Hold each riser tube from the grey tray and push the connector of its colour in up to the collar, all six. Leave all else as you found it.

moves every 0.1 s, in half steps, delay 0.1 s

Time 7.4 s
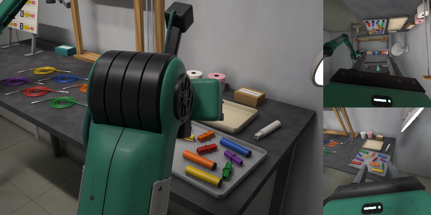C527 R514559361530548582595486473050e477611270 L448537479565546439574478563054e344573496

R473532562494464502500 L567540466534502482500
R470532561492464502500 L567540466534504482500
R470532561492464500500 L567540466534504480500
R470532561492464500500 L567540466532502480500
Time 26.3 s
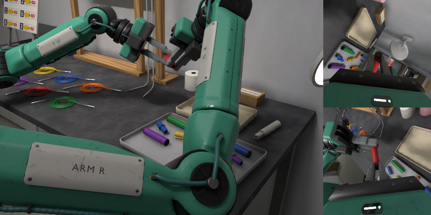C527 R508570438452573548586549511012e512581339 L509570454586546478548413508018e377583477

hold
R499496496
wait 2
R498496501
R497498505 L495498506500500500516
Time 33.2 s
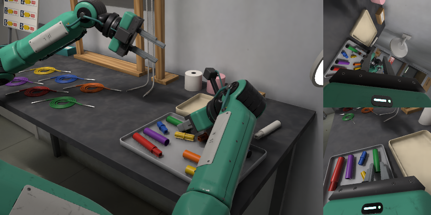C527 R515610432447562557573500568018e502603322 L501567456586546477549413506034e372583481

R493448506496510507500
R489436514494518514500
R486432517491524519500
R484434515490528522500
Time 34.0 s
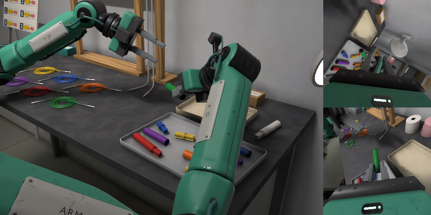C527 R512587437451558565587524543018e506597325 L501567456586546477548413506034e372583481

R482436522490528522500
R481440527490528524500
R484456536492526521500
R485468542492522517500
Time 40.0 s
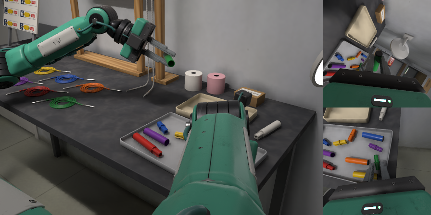C527 R535608381522581554592500462020e498543263 L509570453586546477548413507018e377584477

R498510499
R498504499
hold
hold
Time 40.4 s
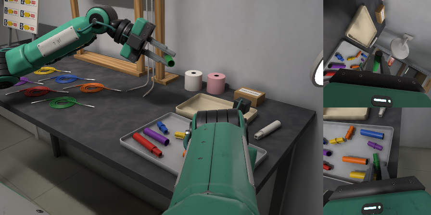C527 R535610381522581554592500461020e498545263 L509570453586546477548413507018e377584477

R498498499500500500480
hold
hold
hold
hold
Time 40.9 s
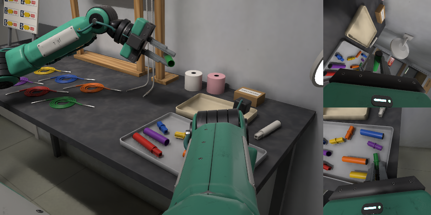C527 R535610381522581554592500461012e498545263 L509570453586546477548413507018e377584477

hold
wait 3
R496482499
R494462502500498500500
R487438514500492506500
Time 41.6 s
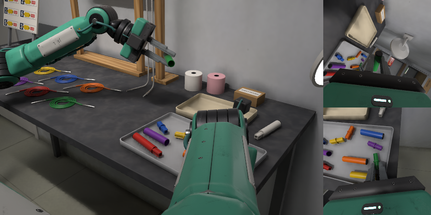C527 R535610381522581554592500461012e498544263 L509571453586546477548413507018e377584477

R479426529502486514500
R471430542502480520500
R465438550502478522500e526670580
R458442562502476522500
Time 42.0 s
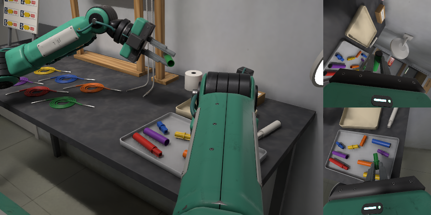C527 R531596386510582556595509470012e500561267 L509570453586546477548413507018e377584477

R452442570502474522500
R451440573503474524500
R453442572503476524500
R453444572503476524500
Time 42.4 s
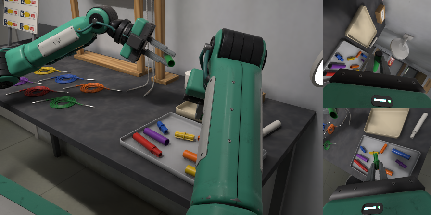C527 R522584401485581557596526488012e507580290 L509570454586546477548413507018e377583477

R453444572503474524500
R456450571503476524500
R463460571504480520500
R473476564504488513500
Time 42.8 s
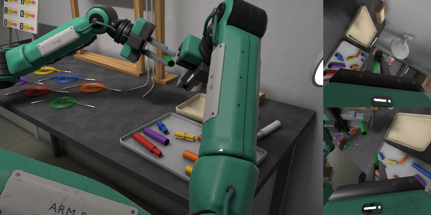C527 R513572417460575553590544506012e512583314 L509570453586546477548413507018e377583477

R484490551502496506500
R492496536
R495498526
R496498516
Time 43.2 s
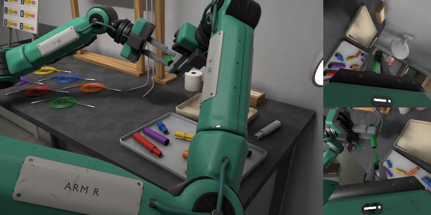C527 R509570428453571551586549511012e512583328 L509570453586546477548413507018e377583477

hold
hold
hold
hold
R497498503
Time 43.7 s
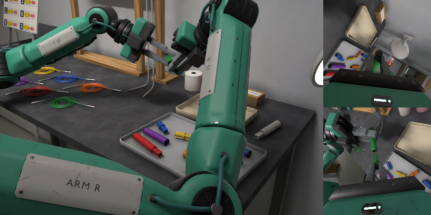C527 R509570430453571552586549511012e512583329 L509570453586546477548413507018e377583477

R495500506
R494498508
R495498510
R496498514
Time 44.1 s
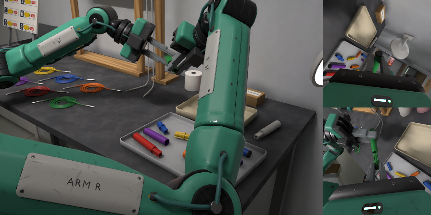C527 R509570432453571552586549511012e512583330 L509570453586546477548413507018e377583477

R496498514
R497498509
hold
hold
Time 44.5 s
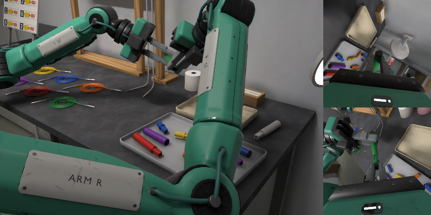C527 R508570434453571552587549511012e512583333 L509570453586546477548413507018e377583477

hold
R495498512
R493498525e494506531
R493498533
R493498533
R492496529
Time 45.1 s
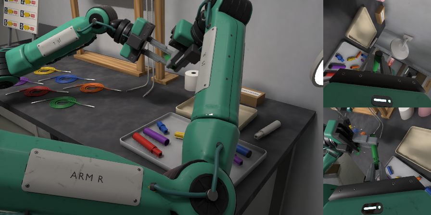C527 R508570438453572551586549511012e511583337 L509571455586546477548413507018e377584477

R491498528 L499498484500504500500
R492498521 L499498484
hold
R494498502504502501500
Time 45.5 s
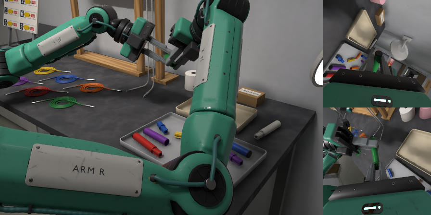C527 R508570441453572550586549511012e511582340 L509571456586546478548413508018e377583477

R497498490
R499498482
R499498482502500499500
R498498486
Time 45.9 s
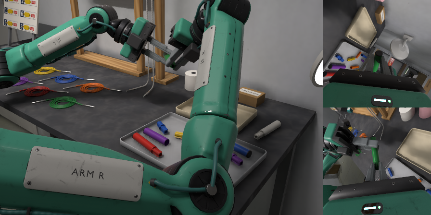C527 R508570439453571552586549511012e511583338 L509570454586546477548413507018e378583477

hold
hold
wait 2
R498496501
R497496505 L496498507498498501516
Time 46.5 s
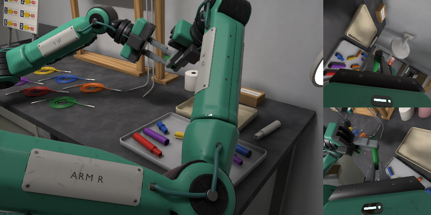C527 R508570438453571552586549511012e511584336 L509571452586546476548413506018e378583476

hold
L498498501500500500500
L498496499
R498498494 L494496500
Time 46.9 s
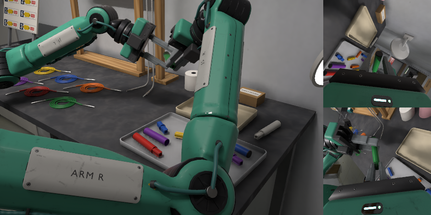C527 R508570439453571552586549511012e511583337 L509571454586546476549413507034e378583477

R504504470501498498500 L478488504
R508512443503494495500 L463482509502500499500
R515524444505486490500 L461478509
R518538461508478483500 L467482508502500499500
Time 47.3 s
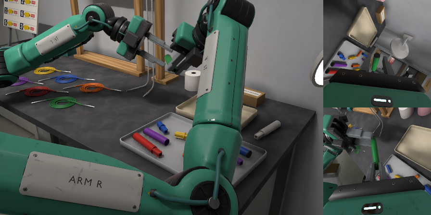C527 R509571433453572552587547514012e511584331 L506569455586546477549413507034e375583479

R519548480511472480500
R517554489510472478500 L492496502
R519554492510472478500
R517552495512472478500
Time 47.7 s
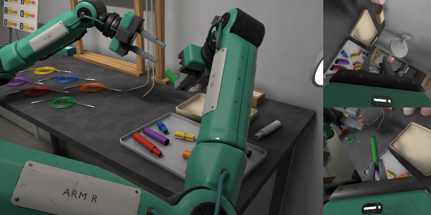C527 R513581427453574548588534533012e511587325 L502567456586546477549413506034e372583481

R516552497512474478500
R516552499510474478500
R515552502510474478500
R512552505510474478500
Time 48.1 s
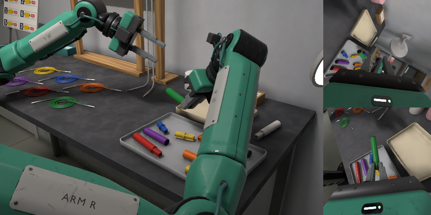C527 R518593426456578545583517553012e509590324 L502567456586546477549413506034e372583481

R509552503509476481500
R505550503508482483500
R503540503505490490500
R500530500
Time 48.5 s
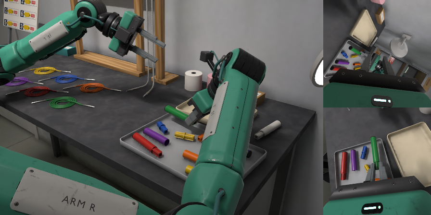C527 R520605427459580543574501568012e508593323 L502567456586546477549413506034e372583481

R498520499
R498512501500500500510
R498502501500500500509
hold
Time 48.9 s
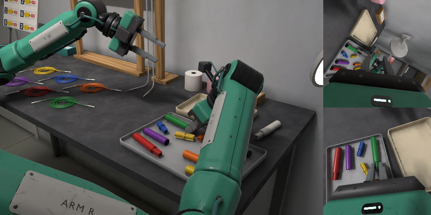C527 R520610427459581543572500569017e507594322 L502567456586546477549413506034e372583481

hold
hold
hold
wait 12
R498480499e499502511
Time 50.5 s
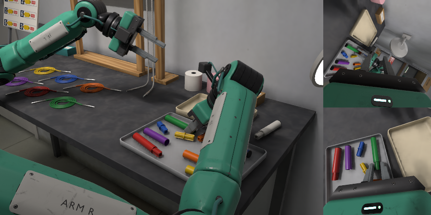C527 R520610427459581543572500569021e507594322 L502567456586546477549413506034e372583481

R493462498
R476444488506500505500
R453440474512500511507
R430460460515500514500 L498498499
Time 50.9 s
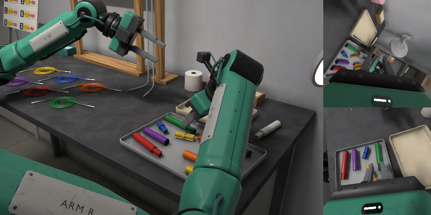C527 R517602425457578545573500569021e508594322 L502567456586546477549413506034e372583481

R417488453517500516500
R427510459515500514500
R445520470512500513500
R469516486
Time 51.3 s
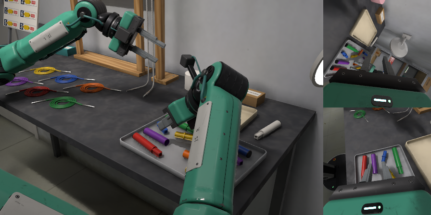C527 R502600417450568554573500568028e504598307 L502567455586546477549413506034e372583481

hold
hold
hold
hold
R498510501500498500500
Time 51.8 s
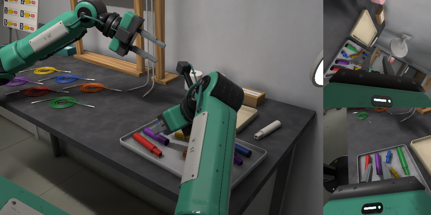C527 R500602416449566555573500569028e502600303 L502567456586546477549413506034e372583481

R498524501
R498532501
R500530500
R498520501
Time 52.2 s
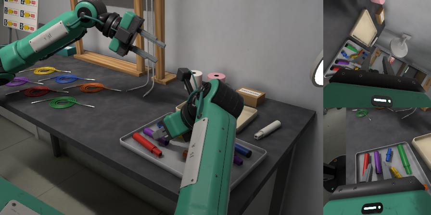C527 R500607416448566554572500569028e501602303 L502567456586546477549413506034e372583481

R498512499
R498504499500500500500
hold
hold
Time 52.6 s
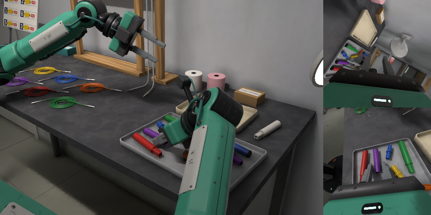C527 R500610416448566554572500569028e500603302 L502567456586546477549413506034e372583481

R498498501500500500472
hold
hold
hold
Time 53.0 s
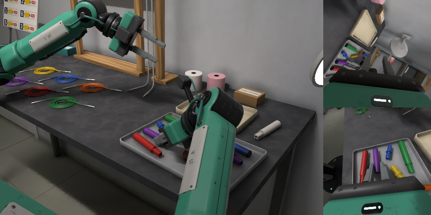C527 R500610416448566554572500569018e500603302 L502567456586546477549413506034e372583481

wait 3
R498482499
R498464501500502500500
R500446508497508505500
R502438520495514512500
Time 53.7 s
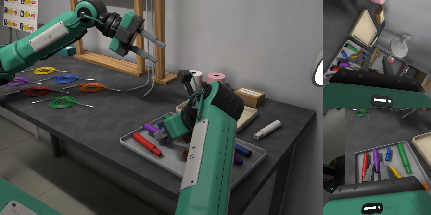C527 R500605416448566555573501568018e501601303 L502567456586546477549413506034e372583481

R505436530492520517500
R506440534491524519500e510494541
R508442535491526519500
R509444539491526519500
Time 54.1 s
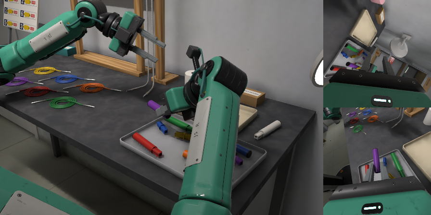C527 R502593423449562559582515556018e504599310 L502567456586546477549413506034e372583481

R510446541491526519500
R511446543491526519500
R511446543491526519500
R509446545491526519500
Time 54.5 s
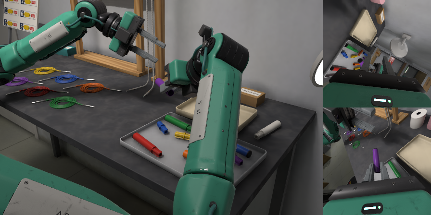C527 R505581432452560564588531537018e507595318 L502567456586546477549413506034e372583481

R508450548493526519500
R506454550492526517500
R501466552492522515500
R496476549493518512500
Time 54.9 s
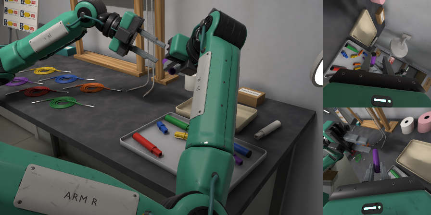C527 R507572442457558569588544518018e509591328 L502567456586546477549413506034e372583481

R494488531496510507500
hold
hold
hold
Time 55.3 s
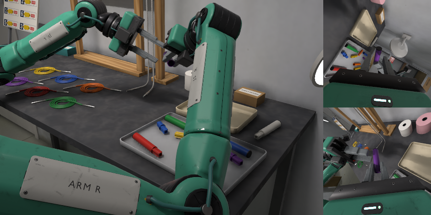C527 R507570448458558570586549511018e509589335 L502567456586546477549413506034e372583481

hold
L512504497498500501500
L527512492498502499500
L532514488
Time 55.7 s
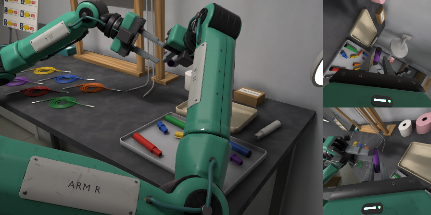C527 R507570448458558570587549511018e509589334 L504568455586546476549413507034e373583480

L525512493
L515506495
L505502496
L499500498
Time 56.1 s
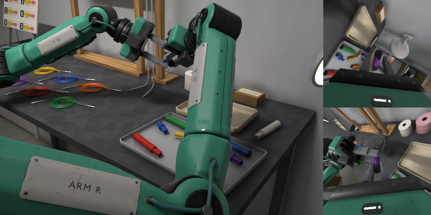C527 R507570448458558570587549511018e509589334 L509570454586546476548413507034e377583477

hold
L498498499500500500466
hold
hold
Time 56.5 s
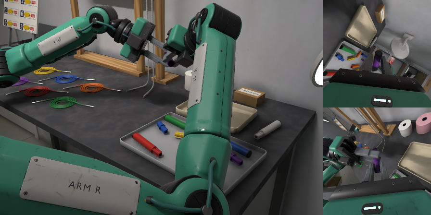C527 R507570448458558570587549511018e509589334 L509570454586546476548413507018e377583477

hold
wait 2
R498498499500500500512
hold
hold
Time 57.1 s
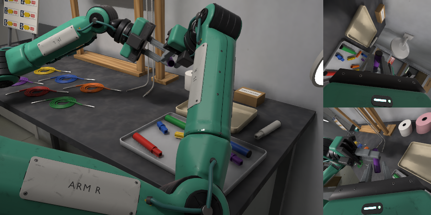C527 R507570448458558570586549511030e509589334 L509570453586546476548413506018e377583477

R496498501
R506492484501500498500
R522482454503496495500
R539490428505492490500e504500451
R547516417508486483500
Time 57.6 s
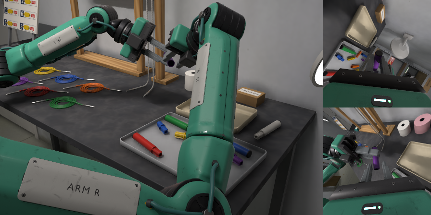C527 R509568443458558570587547513030e510588331 L509570454586546476548413507018e377583477

R550540416509482481500
R552548420508482479500
R550552421508482479493
R550552421508482479500
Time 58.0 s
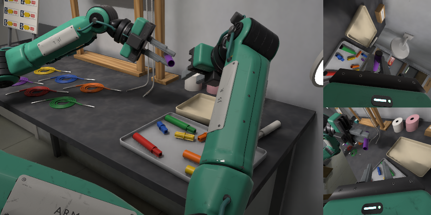C527 R520575426458559569590534526030e509590315 L509570453586546476548413506018e377583477

R550554421508482479500
R550554423508482477500
R550554423508482477500 L496498501
R550554423508480479500e486506460
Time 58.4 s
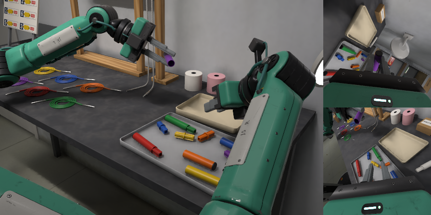C527 R532587409458561567590518540023e506591301 L509570453586546476548413506018e377583477

R541556434509482481500e487510470
R528558452506486484500e487512479
R515544473502490487500
R505518490
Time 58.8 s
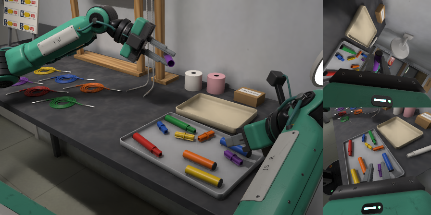C527 R541600395458563566586503552023e503592293 L509570454586546476548413506018e377583477

hold
R496498501500500500500
R496498499
hold
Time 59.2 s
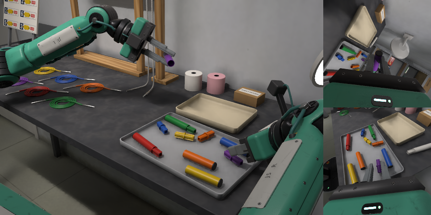C527 R542602393459563565584500554023e503593292 L509570454586546476548413507018e377583477

hold
hold
R501508502 L498498499
R503520503
R502528501
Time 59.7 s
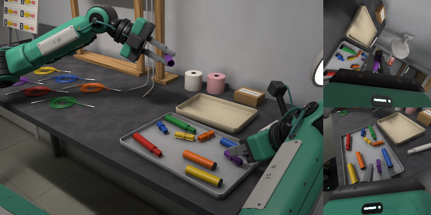C527 R542603393458563565584500554023e503593292 L509570454586546476548413506018e377583477

R500528500
R498520499
R496510499
hold
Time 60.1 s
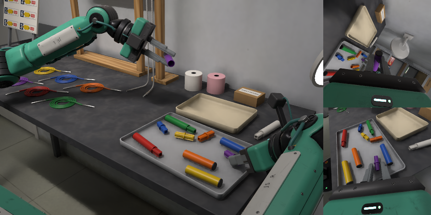C527 R543609394458563565584500554023e502595293 L509570454586546476548413506018e377583477

hold
R498498501500500500477
hold
hold
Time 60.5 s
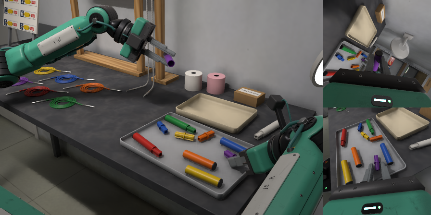C527 R542610394458563565584500554015e502595293 L509570454586546476548413506018e377583477

hold
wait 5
R498482499
R494464500500502500500
R484442511498506507500
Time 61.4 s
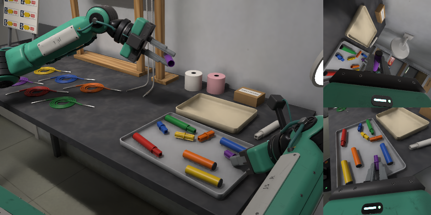C527 R542609394458563565584500554012e502595293 L509570454586546476548413507018e377583477

R471428521496512514500
R458426533493516519500
R447430541492520521500
R441436547490520524500
